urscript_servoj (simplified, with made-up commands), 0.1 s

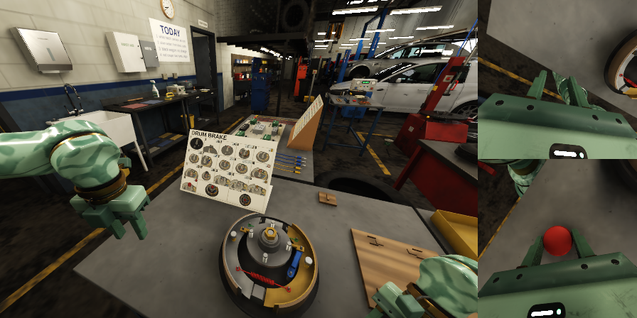R joints 98 89 -125 128 -92 68 -110, 242 -289 885, -25 51 -82, 90 43 -1, 54. L joints 129 58 -114 127 -105 100 -148, 381 242 1069, 1 -1 -100, -3 -100 1, 42. Torso joints 332. Base. Head 0 31. Camera 158 0 1392, 86 0 -51, 0 -100 0
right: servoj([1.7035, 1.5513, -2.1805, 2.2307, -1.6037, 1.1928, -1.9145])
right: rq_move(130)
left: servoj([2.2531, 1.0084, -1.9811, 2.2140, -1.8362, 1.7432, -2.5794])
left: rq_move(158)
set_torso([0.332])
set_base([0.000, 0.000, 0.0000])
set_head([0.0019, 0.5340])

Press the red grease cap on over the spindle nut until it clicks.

right: servoj([1.7089, 1.5578, -2.1734, 2.2366, -1.6056, 1.2069, -1.9145])
right: rq_move(151)
set_base([0.000, 0.000, -0.0001])
